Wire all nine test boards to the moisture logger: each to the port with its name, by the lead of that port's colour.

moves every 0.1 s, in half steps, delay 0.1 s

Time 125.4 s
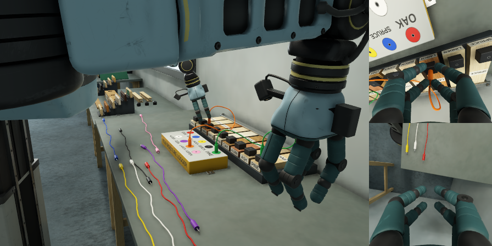C516 R532547343495600508586500551014t519485631i519515631m481515631r481485631e466498304 L516578560531595500500500600013t519515631i519485631m481491631r481509630e427500552

hold
hold
Lm500493500r500508501
L498494498m500492500r500509501
L498484498m500492500r500510501
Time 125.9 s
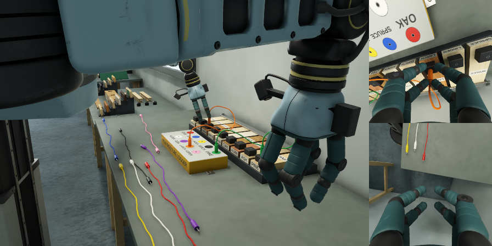C516 R532547343495600508586500551014t519485631i519515631m481515631r481485631e466498304 L516578560531595500500500600013t519515631i519485631m481489631r481510630e427500552

L498472498m500496500r500505500
L498446500m500500501r500501500
L498420498m500502500r500498500
L499396492499490508500
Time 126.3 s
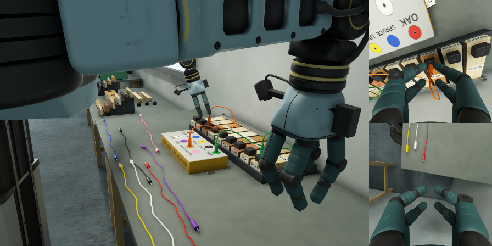C516 R532547343495600508586500551014t519485631i519515631m481515631r481485631e466498304 L516572560531595500500500600013t519515631i519485631m481484631r481517631e425499552

L496384480498480518500
L495388447497466530500
L492402413494458538500
Re502500498 L490426389492450541500e575496495
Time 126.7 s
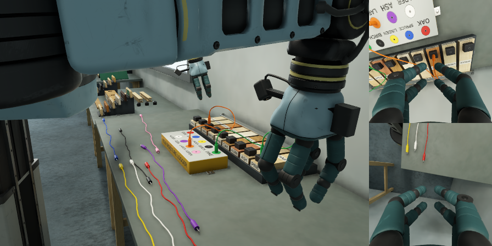C516 R532547343495600508586500551014t519485631i519515631m481515631r481485631e466498304 L515553555521598502487501599013t519515631i519485631m481485631r481515631e426497552

Re502500498 L487446378488448543500e583494490
L487462378484448545500e584494488
Re502500498 L487472380480448544500e582496484
L489478384478448542500
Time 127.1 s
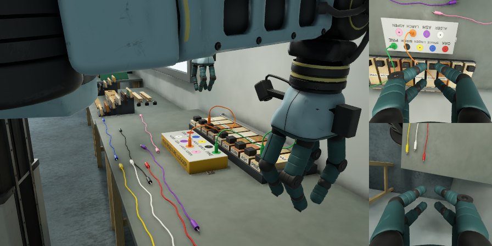C516 R532547343495600508586500551014t519485631i519515631m481515631r481485631e466498304 L513544535496600497458501591013t519515631i519485631m481485631r481515631e438496551

L488484388474448540500
L488488390470448537500
L488492392469448535500
L490494395465448531500
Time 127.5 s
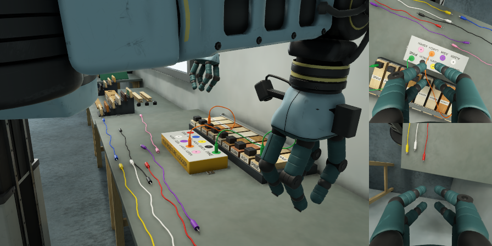C516 R532547343495600508586500551014t519485631i519515631m481515631r481485631e466498304 L511541516477595479432500574013t519515631i519485631m481485631r481515631e449497548

L490496397463446529500
L488498396459446526500
L486500396458446524500
L486504396456448520500
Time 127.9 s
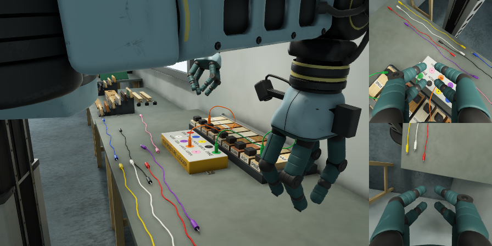C516 R532547343495600508586500551014t519485631i519515631m481515631r481485631e466498304 L509540498473584452413500550013t519515631i519485631m481485631r481515631e451499547

L484506394456446516500e467512511
L482512392455446512500e455510514
L480520390453446510500e451512513
L480530394455450506500e457514510
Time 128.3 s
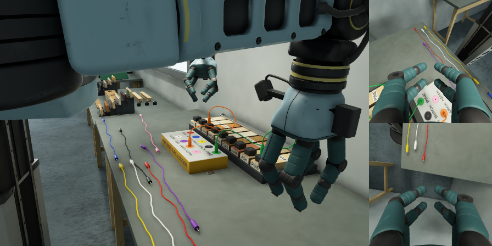C516 R532547343495600508586500551014t519485631i519515631m481515631r481485631e466498304 L507541479485567427402501521013t519515631i519485631m481485631r481515631e445501549

L481540402459454504500e465516507
L485548428466462501500
L488552453474470500500
L492540477
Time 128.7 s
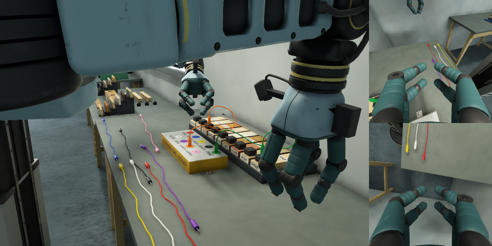C516 R532547342495600508586500551014t519485631i519515631m481515631r481485631e466498304 L504548463504548412400500496013t519515631i519485631m481485631r481515631e439503550

L495522491492490499500
L496506498
hold
hold
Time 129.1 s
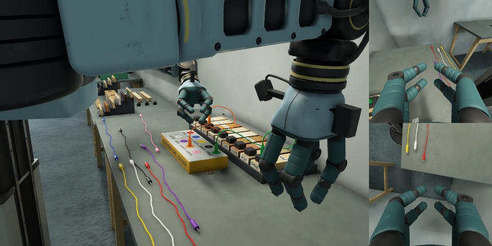C516 R532547343495600508586500551014t519485631i519515631m481515631r481485631e466498304 L504551461509544411401500490013t519515631i519485631m481485631r481515631e437505550

hold
B499499505
B498497518
B496494536
B495491552
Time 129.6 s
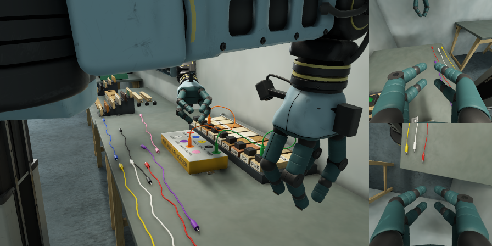C516 R533547345495600508585500553014t519485631i519515631m481515631r481485631e468498304 L503551462511544411401500488013t519515631i519485631m481485631r481515631e434505550

B494490560
B494490559
B495491550
B497494535
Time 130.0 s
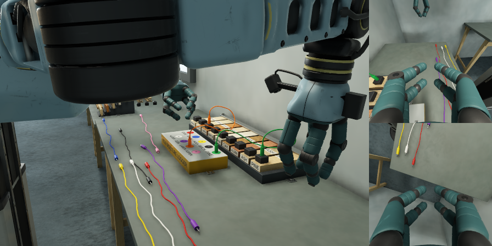C516 R542547361494600507575500566014t519485631i519515631m481515631r481485631e485498311 L493551472526544414404500472013t519515631i519485631m481485631r481515631e411505548

B498497517
hold
hold
hold
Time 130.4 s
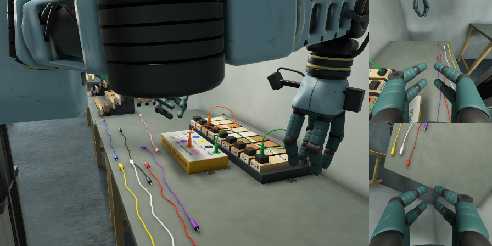C516 R546547368493600506571500571014t519485631i519515631m481515631r481485631e492498314 L489551475531544416406500465013t519515631i519485631m481485631r481515631e402505546

hold
L479498492
L457500486498500500500
L430502475494500497500
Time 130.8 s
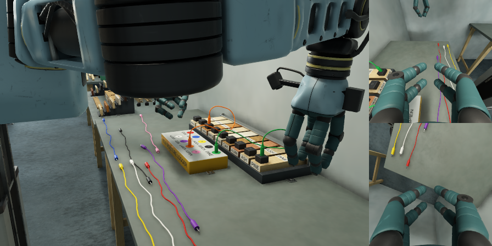C516 R545547368493600506571500570014t519485631i519515631m481515631r481485631e491498314 L489551475531544416406500466013t519515631i519485631m481485631r481515631e402505546

L410510469492500497500
L408538469490500497500
L418570472490502497500
L440602480490502497500
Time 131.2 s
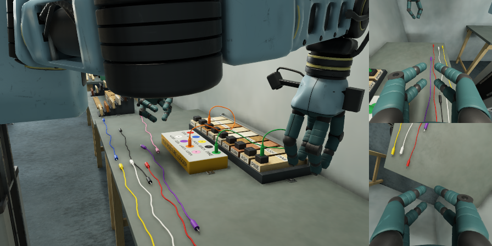C516 R545547367493600506571500570014t519485631i519515631m481515631r481485631e491498314 L475553471532540414406500465013t519515631i519485631m481485631r481515631e392502545

L461618488490502497500
L478618496492500497500
L488608499494500497500
L492592499
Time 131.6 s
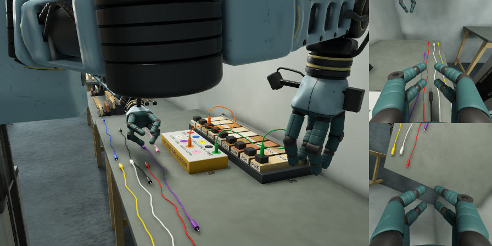C516 R545547368493600506571500570014t519485631i519515631m481515631r481485631e491498314 L468572468532534412406500466013t519515631i519485631m481485631r481515631e395507544

L494574497
L496554498
L498536500e507526493
L500520500e501520494
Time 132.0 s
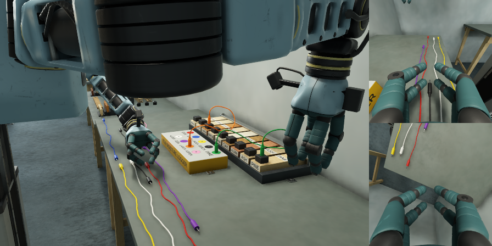C516 R545547368494600506571500570014t519485631i519515631m481515631r481485631e491498314 L467586468533532411406500466013t519515631i519485631m481485631r481515631e400516543

L500512502e496514496
Le496508498
L498502500
hold
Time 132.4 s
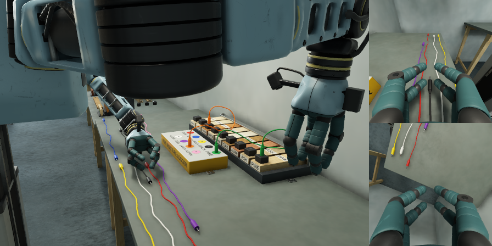C516 R545547367494600506571500570014t519485631i519515631m481515631r481485631e491498314 L467589468532532411406500466013t519515631i519485631m481485631r481515631e400518542

hold
L498500500
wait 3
L498502502e494508495
L497508506
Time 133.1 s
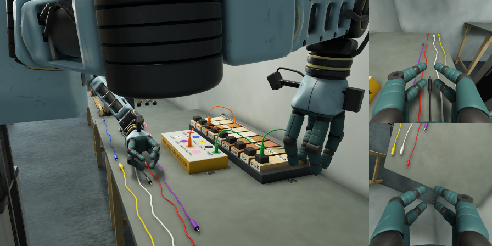C516 R545547368493600506571500570014t519485631i519515631m481515631r481485631e491498314 L467589468533533411406500466013t519515631i519485631m481485631r481515631e399519542

L497520506
L498532504500502500500e501528490
L498536502e501532488
L498534500e501532488
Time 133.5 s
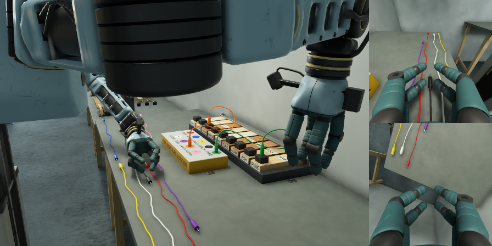C516 R545547367493600506571500570014t519485631i519515631m481515631r481485631e491498314 L467592469532532411406500466013t519515631i519485631m481485631r481515631e399521541

L498526500e499522490
L498518500e499516492
L498510500e497512494
L498506500
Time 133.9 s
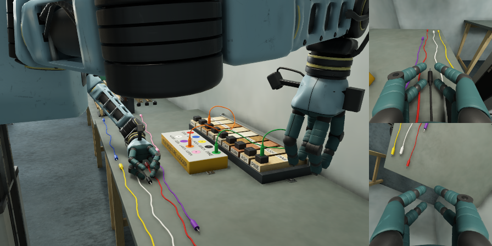C516 R545547368494600506571500570014t519485631i519515631m481515631r481485631e491498314 L467597469532532411406500467013t519515631i519485631m481485631r481515631e399526539

hold
hold
hold
Lm500517494r500482494
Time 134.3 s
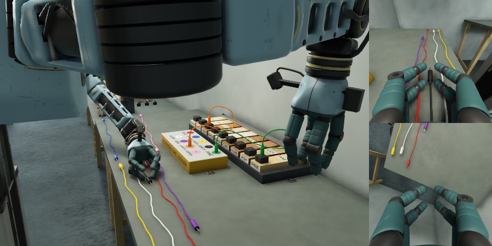C516 R545547367494600506571500570014t519485631i519515631m481515631r481485631e491498314 L467597469532532411406500467013t519515631i519485631m481485631r481515631e398527539

Lm500518494
hold
Lr500488495
hold
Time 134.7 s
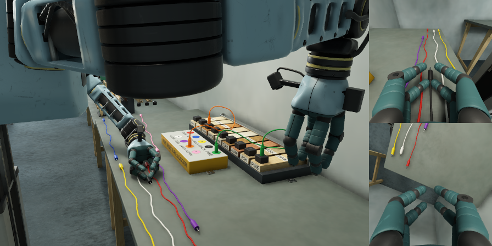C516 R545547368493600506571500570014t519485631i519515631m481515631r481485631e491498314 L467597469532533411406500466013t519515631i519485631m481491630r481509630e398527539

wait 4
L498492500
L498482500
L498462498e484482504
L500440498504498500500
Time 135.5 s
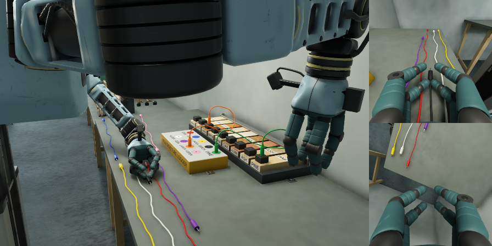C516 R545547368493600506571500570014t519485631i519515631m481515631r481485631e491498314 L467596469532533411406500466013t519515631i519485631m481491630r481509630e398526539

L506414501518496506500
L518390502531494513500
L541374508544492518500
L565366516550488521500
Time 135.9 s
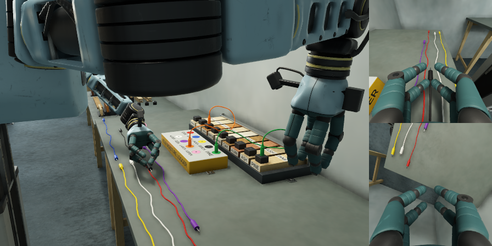C516 R545547368493600506571500570014t519485631i519515631m481515631r481485631e491498314 L468584469532542415406500465013t519515631i519485631m481491630r481509630e395516542

L576372525556486523500
L575386533558484526500
L570406541560482528500
L566424544559480530500
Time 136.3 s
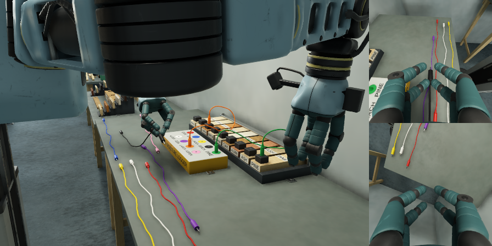C516 R545547367493600506571500570014t519485631i519515631m481515631r481485631e491498314 L479563472528570434408500460013t519515631i519485631m481491630r481509630e398507545

L558444546559482532500
L554464547559482532500
L559482552559484534500e639504473
L571498557557484536500e642490461
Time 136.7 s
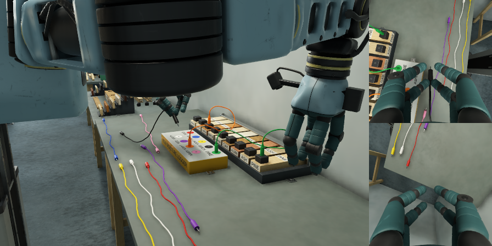C516 R545547368494600506571500570014t519485631i519515631m481515631r481485631e491498314 L490552481519592466413500450013t519515631i519485631m481491630r481509630e417511544

L586512564557486538500e646480447
L596524569557486539500
L603540576555486539500
L601558574553486539500
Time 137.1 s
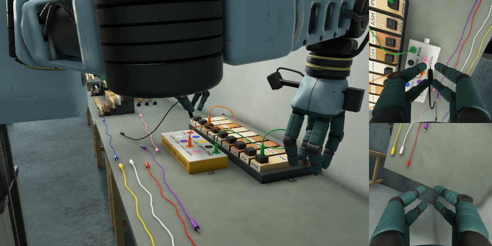C516 R545547367494600506571500570014t519485631i519515631m481515631r481485631e491498314 L504553493501600499418500443013t519515631i519485631m481491630r481509630e441509536

L577582559545488534500
L547598539534492525500
L518596520521496514500
L503584508
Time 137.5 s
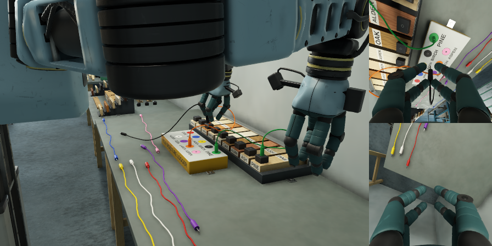C516 R546547367494600506571500570014t519485631i519515631m481515631r481485631e491498314 L519564504479595525423499436013t519515631i519485631m481491630r481509630e460509521

L496562504
L494544501
L496526500
L496516500
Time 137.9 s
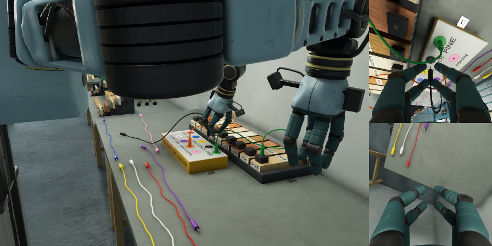C516 R545547367494600506571500570014t519485631i519515631m481515631r481485631e491498314 L520576505476593529423500436013t519515631i519485631m481491630r481509630e462514516

hold
L496504500
hold
hold
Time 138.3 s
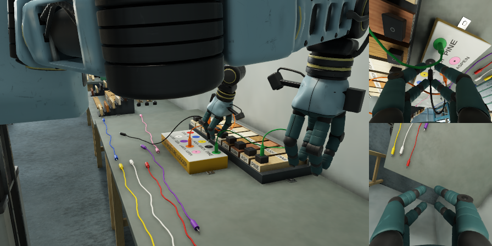C516 R545547367493600506571500570014t519485631i519515631m481515631r481485631e491498314 L520578505476593529423500436013t519515631i519485631m481491630r481509630e461515516

hold
hold
hold
L496500504
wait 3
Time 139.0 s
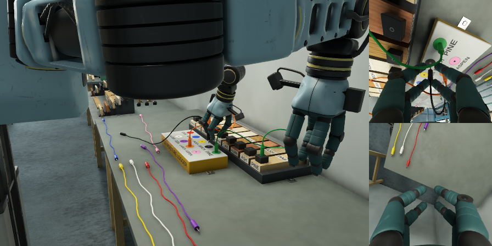C516 R545547367493600506571500570014t519485631i519515631m481515631r481485631e491498314 L519578505476593529423500436013t519515631i519485631m481491630r481509630e461515516

hold
L498506502
L498512502
L498514502
L498512500
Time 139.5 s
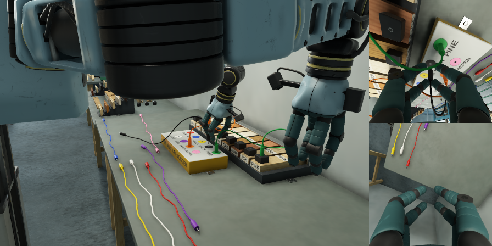C516 R545547367493600506571500570014t519485631i519515631m481515631r481485631e491498314 L520580505476593528423500436013t519515631i519485631m481491630r481509630e461515516

L498510500
L498510500
L496510502
L496508502
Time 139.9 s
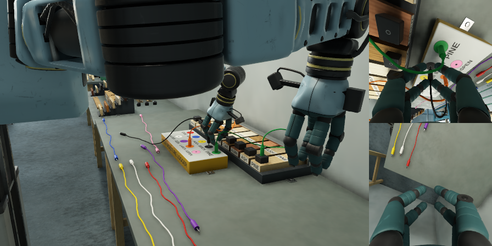C516 R545547367493600506571500570014t519485631i519515631m481515631r481485631e491498314 L520582505476593529423500436013t519515631i519485631m481491630r481509630e461516515

hold
hold
hold
L498504502
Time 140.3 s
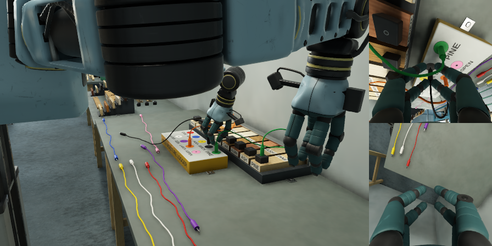C516 R545547367493600506571500570014t519485631i519515631m481515631r481485631e491498314 L520582505476593529423500436013t519515631i519485631m481491630r481509630e461517515

L496508502
L496512502
L496516502
L498518502
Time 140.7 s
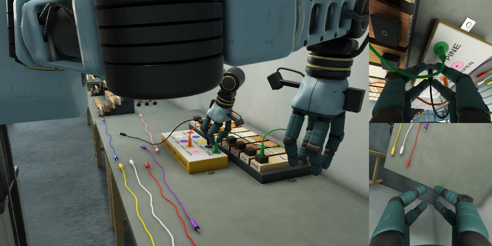C516 R545547367494600506571500570014t519485631i519515631m481515631r481485631e491498314 L519583505476593529423500436013t519515631i519485631m481491630r481509630e461517515

L498518502
L498522502
L498524502e503502494
L498528504
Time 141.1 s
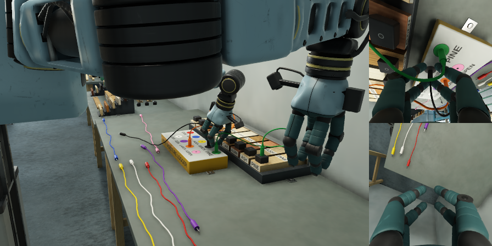C516 R545547367494600506571500570014t519485631i519515631m481515631r481485631e491498314 L519585505476593529423500436013t519515631i519485631m481491630r481508630e462518514

L496526504
hold
hold
L496516504
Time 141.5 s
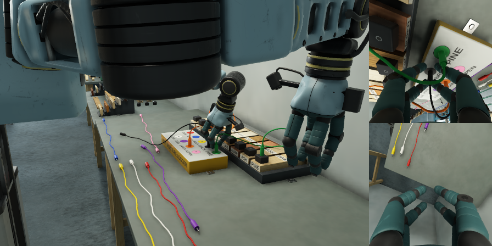C516 R545547367494600507571500570014t519485631i519515631m481515631r481485631e491498314 L520586505476592530423501436013t519515631i519485631m481491629r481508629e463517513

L496508504
L496500504
L496494504
L496492504
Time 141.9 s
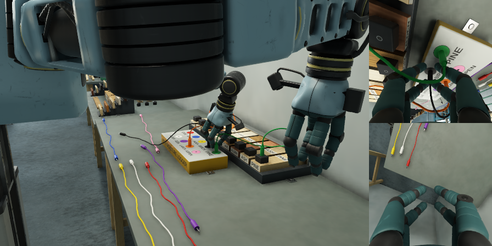C516 R546547367493600506571500570014t519485631i519515631m481515631r481485631e492498314 L520586505476593529423500436013t519515631i519485631m481491629r481508629e462517514

L496492504
hold
L496494502r500487494
hold
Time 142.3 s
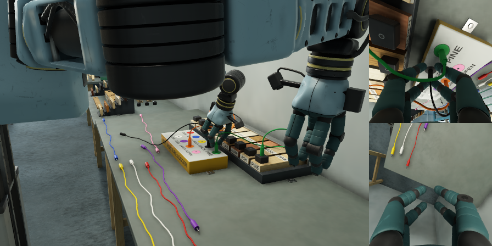C516 R546547367493600506571500570014t519485631i519515631m481515631r481485631e491498314 L520585505476593529423500436013t519515631i519485631m481491630r481509630e462517515

hold
Lm500493501r500508501
L496494502m500491501r500509501
L496484502m500491501r500510501
R496498504 L496472502m500495501r500505501
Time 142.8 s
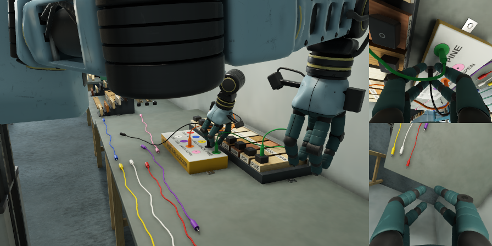C516 R545547367493600506571500570014t519485631i519515631m481515631r481485631e491498313 L520584505477593528423500436013t519515631i519485631m481488631r481512630e461517515

R486498521504502504500 L498448500m500499500r500500501
R472498542509502509500 L498422500m500502500r500498500
R453496570518506518500 L496402502496506498500
R439494593526508525500 L492392503492514495500
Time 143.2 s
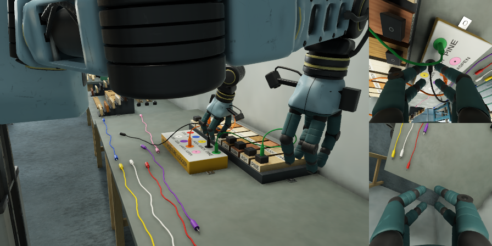C516 R544547370491599508572500570014t519485631i519515631m481515631r481485631e492498314 L520577505477593529423500436013t519515631i519485631m481483631r481516632e461514517

R427492612533510531500 L481382512489526493500e469438551
R420492623541510536500 L468376523483536490500e452428566
R418492627547512539500 L446386543477544488500e420438583
R416492629550512541500 L428406561473548487500e395460587
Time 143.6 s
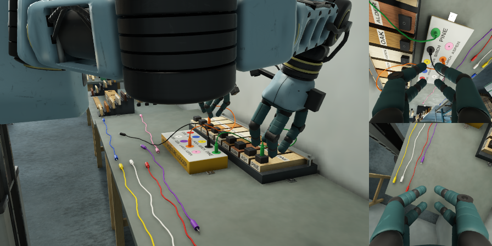C516 R533546388477594526575500566014t519485631i519515631m481515631r481485631e494500316 L518557507484595526415501447013t519515631i519485631m481485631r481516631e456504525

R416494627550514541500 L412434578473548489500e376480583
R416498627552514541500 L405458589473550491500e365486572
R418502627553514539500 L401478595470550495500
R418508627553514537500 L400492599470550497500
